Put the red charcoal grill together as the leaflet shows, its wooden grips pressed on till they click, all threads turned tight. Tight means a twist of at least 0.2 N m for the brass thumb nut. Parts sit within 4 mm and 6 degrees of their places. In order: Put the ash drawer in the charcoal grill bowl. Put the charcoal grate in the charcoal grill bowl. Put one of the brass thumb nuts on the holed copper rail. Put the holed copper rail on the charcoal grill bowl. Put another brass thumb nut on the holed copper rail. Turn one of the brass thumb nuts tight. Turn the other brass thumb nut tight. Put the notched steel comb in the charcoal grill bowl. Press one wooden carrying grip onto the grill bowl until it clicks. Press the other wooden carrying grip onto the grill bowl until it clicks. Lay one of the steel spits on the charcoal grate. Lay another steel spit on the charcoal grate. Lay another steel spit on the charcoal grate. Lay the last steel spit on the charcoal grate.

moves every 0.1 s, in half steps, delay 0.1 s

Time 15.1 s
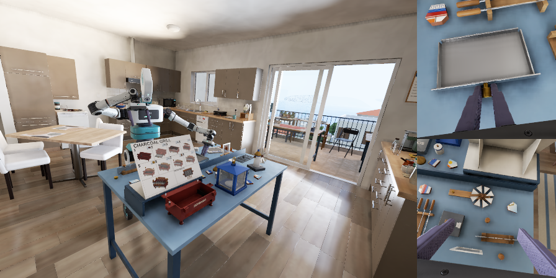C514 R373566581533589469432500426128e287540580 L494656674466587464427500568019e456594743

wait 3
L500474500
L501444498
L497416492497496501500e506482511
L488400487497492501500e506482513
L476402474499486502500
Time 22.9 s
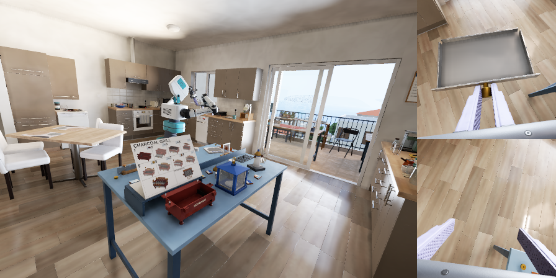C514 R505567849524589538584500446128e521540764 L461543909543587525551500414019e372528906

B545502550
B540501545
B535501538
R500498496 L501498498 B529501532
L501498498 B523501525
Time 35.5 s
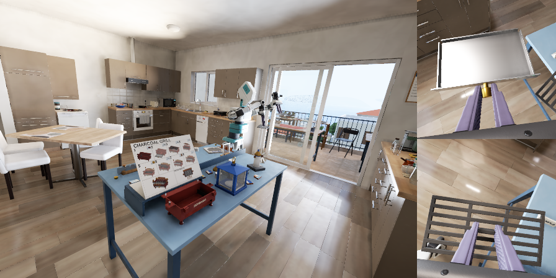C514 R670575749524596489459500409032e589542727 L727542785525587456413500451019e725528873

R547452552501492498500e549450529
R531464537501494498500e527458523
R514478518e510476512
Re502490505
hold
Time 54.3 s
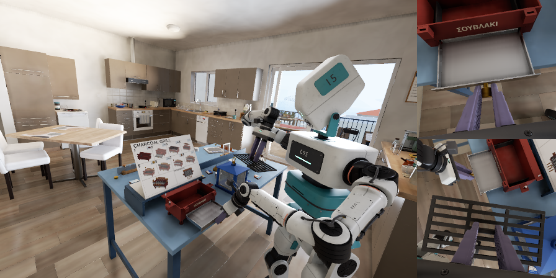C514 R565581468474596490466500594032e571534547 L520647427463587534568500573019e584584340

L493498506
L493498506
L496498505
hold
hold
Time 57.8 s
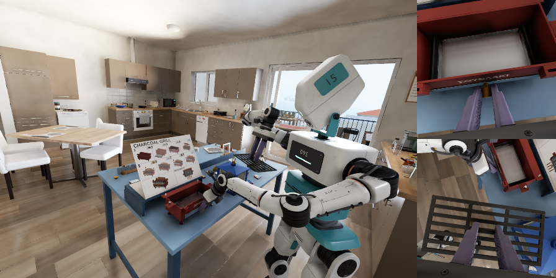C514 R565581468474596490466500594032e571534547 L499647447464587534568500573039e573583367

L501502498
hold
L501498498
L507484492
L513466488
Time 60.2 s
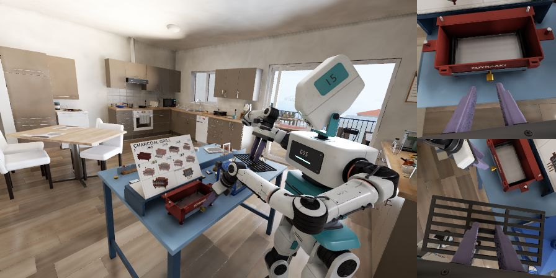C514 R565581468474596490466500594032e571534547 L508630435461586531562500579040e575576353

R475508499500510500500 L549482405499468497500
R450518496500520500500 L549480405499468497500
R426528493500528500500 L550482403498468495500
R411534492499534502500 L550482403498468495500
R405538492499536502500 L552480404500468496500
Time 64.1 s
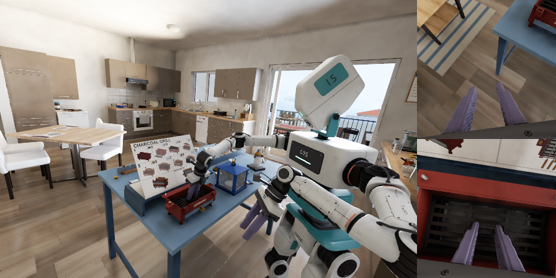C514 R484640461480596519568500573032e548563503 L538618378455589500500500600040e606568313

hold
hold
R500500500499500502514
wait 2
R500502500500500500500
R500490500
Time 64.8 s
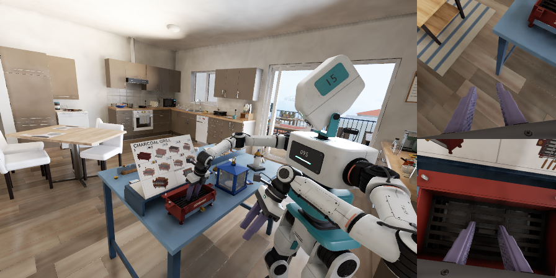C514 R484640461479596519568500573046e548563503 L538618378454589501500500600040e606568313

R503470497
R506448496
R508434495
R506432496
R503446497
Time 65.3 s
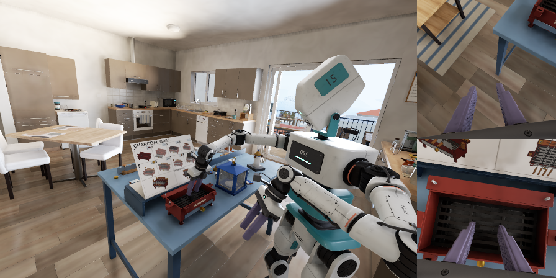C514 R485627460479596519568500573046e548556504 L538618378455589501500500600040e606568313

R503468497
R501486498
R500498500
hold
hold
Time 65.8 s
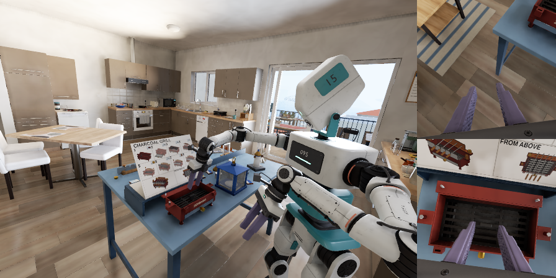C514 R485621460479596519568500573046e548554504 L538618378455589501500500600040e606568313

hold
hold
R500502500
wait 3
R510484502501492503500 L500476500
R521466502500482504500 L501450498
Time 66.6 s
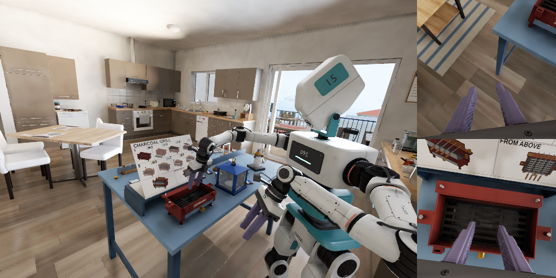C514 R486621460479596519568500574046e548554504 L538618378455589501500500600040e606568313

R531450503500474504500 L503426499500498500500
R539442504500468504500 L501412498
R541438505502466505500 L499406497498498499500
R542438503502466505500 L501406498498498499500
R542438503502466505500 L501406498500498500500
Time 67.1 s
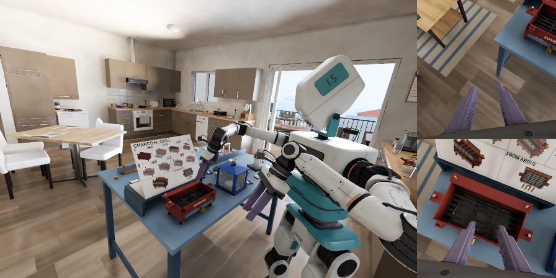C514 R497605461468594512541503591046e552545520 L539592378455589499499500600040e602557315

R544438504502466505500 L501404498500498500500e486448514
R542438503500466504500 L501406498e493438512
R542438503500468504500 L501412498500498500500e500436511
R542438501502468505500 L501432498e507440509
R544438502502466505500 L501452498e508454507
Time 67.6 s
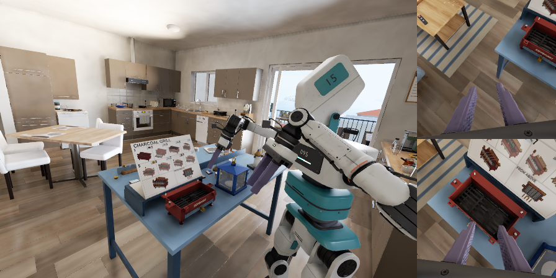C514 R507589462461592502513503599046e557540529 L539570377454589499497500600040e600545318

R544438502502466505500 L499476497e505476504
R542438501502466505500 L498494499
R542440501502466505500
R540442502500468504500
R533452502501476503500
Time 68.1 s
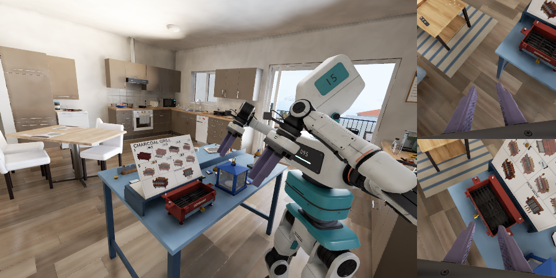C514 R519571462456589490480501598046e564534538 L539565377455589499497500600040e601538319

R523468500502484501500
R511484500502492501500
R502496501500498500500
hold
hold
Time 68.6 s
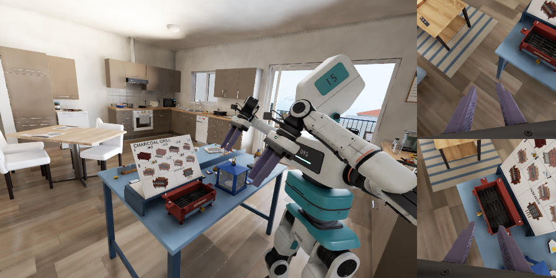C514 R524565462456589486469500595046e566533541 L539565377455589499497500600040e601538319

hold
B503500505
B508500513
B514500522
R497502497 L499502497500498500500 B520501531
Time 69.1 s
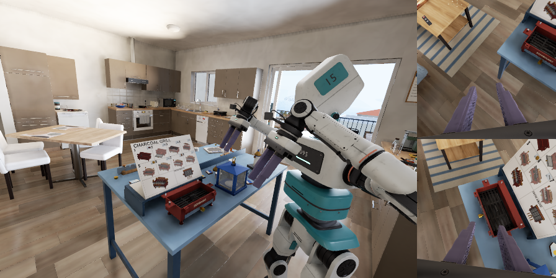C514 R521565459457589485467500594046e563533539 L539565374454589498494500600040e602538317

B525501540
B530501548
R499502497 L499500497 B534502555
R499502497500498500500 B538502561
B541502566
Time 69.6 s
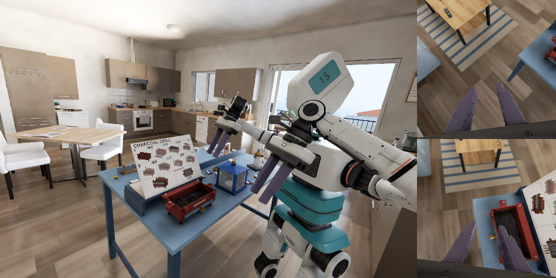C514 R502566427461589476448500585046e525533513 L537565348456589488473500596040e611538305

B544503571
B546504575
B548504577
B549503578
B549503579
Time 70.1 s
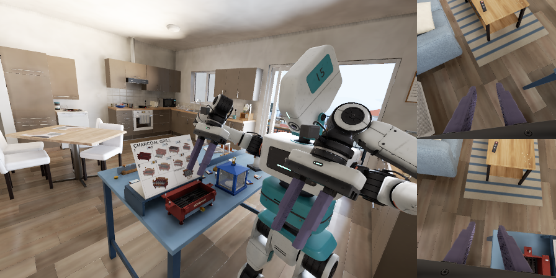C514 R488566382469589467427500569046e492533477 L542565315460589477449500586040e623538294

L502500501 B548504579
R503498499 B547504577
B546503574
B544502570
B540502565
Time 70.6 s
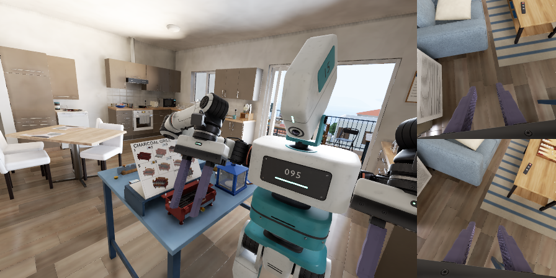C514 R487566329480589459410500544046e463533420 L559565281469589466426500567040e643538285

L500500500 B536502559
B533502552
B528502545
R497500501 B523501537
B518500529
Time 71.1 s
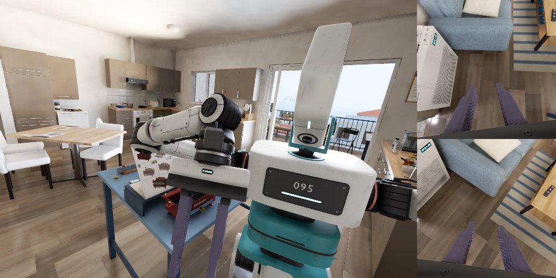C514 R496566293489589456403500525046e453533375 L576565260477589461414500551040e658538282

L499498504 B512500520
B506500511
R499500504500502500500 L497498501 B503500502
B504500495
B508500490
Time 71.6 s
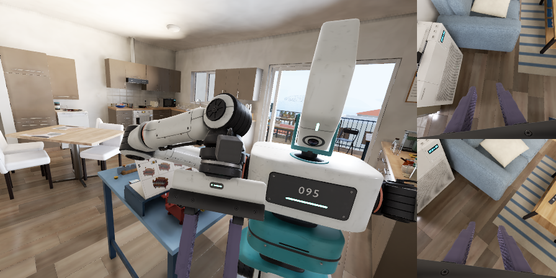C514 R498565285490589455402500521046e452533361 L579565256478589460412500547040e661538280

B512500485
L501502498 B517500480
L500502500 B521499474
R498500499 B525499469
L496500499 B529499465
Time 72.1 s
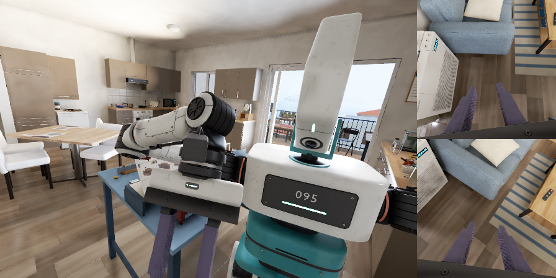C514 R486565284486589456404500530046e446533363 L565565247475589462416500554040e648538265

L498500499500502500500 B533499460
R500500500 B537498455
B541498450
B544498446
B547498443
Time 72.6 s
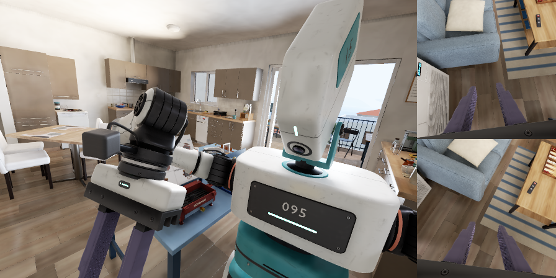C514 R464565283480589459410500544046e438533367 L535565234469589466426500568040e625538241

L497500501 B550497439
B552497435
R497502501 B555496432
B558496429
B560496426
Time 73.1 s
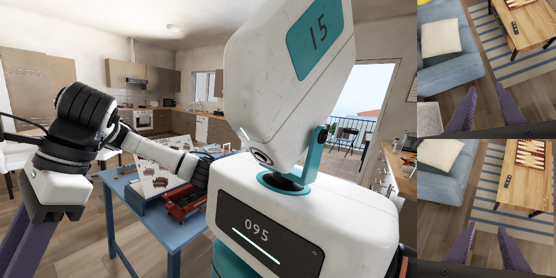C514 R430565288470589465424500565046e426533376 L487565224462589475445500584040e576538209

B562496424
R499500502 B564495422
B565495420
B566495418
R499500502 B567495417
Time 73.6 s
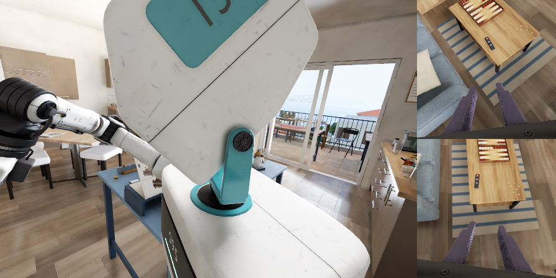C514 R391566307461589476447500585046e414533391 L426565228456589488473500596040e509538187

B567495417
B568495416
B568495416
L499500502 B568494417
B567494417
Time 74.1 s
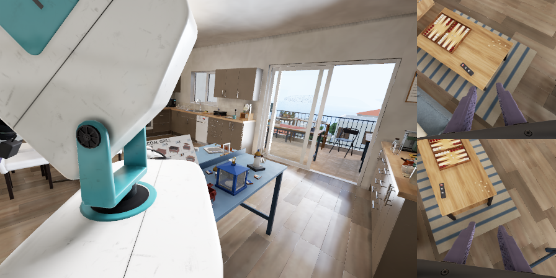C514 R356565342455589491481500598046e407533415 L361565255455589504509500600040e416538190

B566495418
B565496419
B564496421
B563495423
B561495425
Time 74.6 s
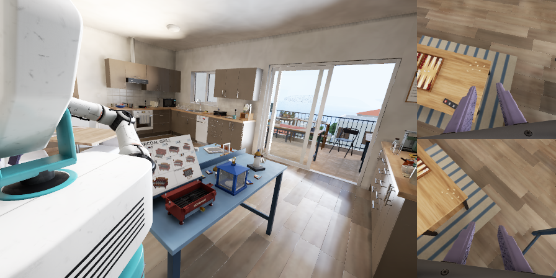C514 R338565377455589504509500600046e407533431 L318565293458589517536500593040e360538211

B559496428
B556497431
B554497434
B551497437
B548497440
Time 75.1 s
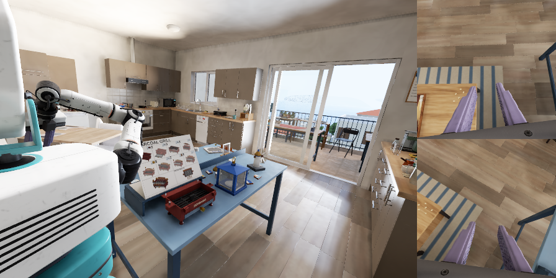C514 R330565414457589516535500594046e412533448 L289565338464589527560500580040e306538249

B545498444
L501498498 B542498449
B538498454
R500500500 B534499458
B530499462
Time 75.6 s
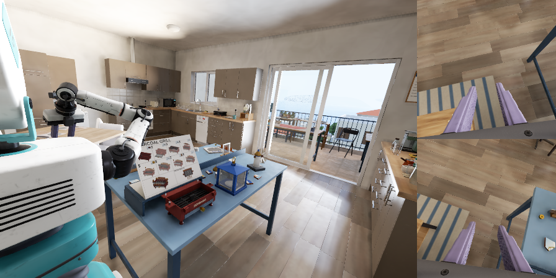C514 R332566443461589524553500585046e419533459 L276565377470589534575500566040e273538288

R499500497 B527499467
L501500498 B523499472
B518500478
R501498498 B514500483
L500498496 B510500488
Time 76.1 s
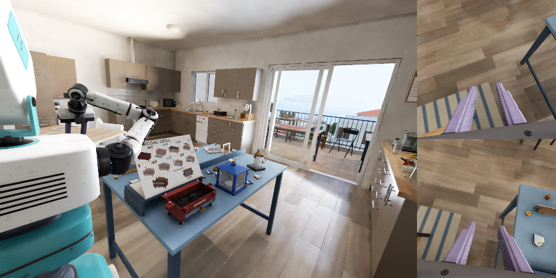C514 R335566459465589529563500578046e424533466 L272565399474589537582500557040e257538315

B505500493
hold
hold
hold
hold
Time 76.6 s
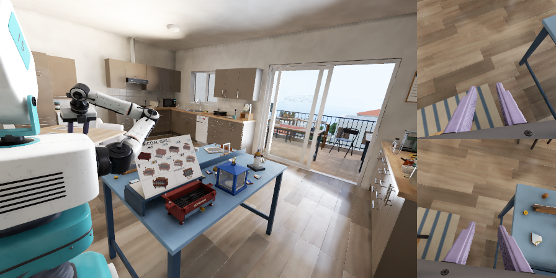C514 R336565460465589529564500577046e425533466 L272565401474589538583500556040e256538317

hold
B503500500
B508500501
B515500502
B522500503
